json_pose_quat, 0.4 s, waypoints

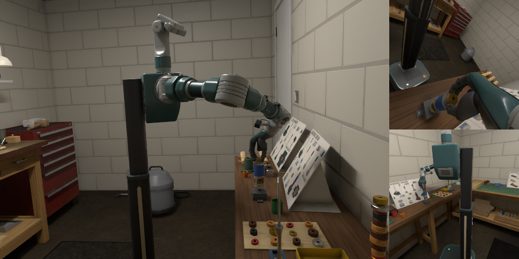R 419 -213 181, 0 0 -100, -37 93 0, 24, tips 15 27 124, 24 65 126, 7 68 125, -10 40 66, -22 39 60. Base. Camera -111 -1448 515, 20 97 -14, 98 -21 -5
{"arm": {"position": [0.419, -0.213, 0.181], "rotation": [0.001, -0.188, 0.982, 0.001], "gripper": 0.024, "thumb": [0.015, 0.027, 0.124], "index": [0.024, 0.065, 0.126], "middle": [0.007, 0.068, 0.125], "ring": [-0.010, 0.040, 0.066], "little": [-0.022, 0.039, 0.060]}, "base": [0.000, 0.000, 0.000]}

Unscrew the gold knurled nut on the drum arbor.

{"arm": {"position": [0.421, -0.214, 0.181], "rotation": [0.001, -0.476, 0.880, -0.001], "gripper": 0.006, "thumb": [0.016, 0.042, 0.121], "index": [0.023, 0.058, 0.124], "middle": [0.006, 0.060, 0.123], "ring": [-0.010, 0.040, 0.061], "little": [-0.020, 0.040, 0.056]}}
